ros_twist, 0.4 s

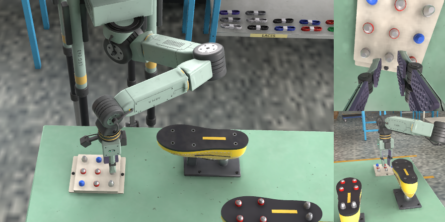R 618 -164 64, 0 0 -100, -99 16 0, 25. Base. Camera 1589 -389 1460, -61 25 -76, 34 94 4

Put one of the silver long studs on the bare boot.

twist: {linear: {x: -0.001, y: 0.001, z: -0.058}, angular: {x: 0.00, y: 0.00, z: 0.00}}
gripper: {position: 0.025}
cmd_vel: {linear: {x: 0.000, y: 0.000}, angular: {z: 0.000}}
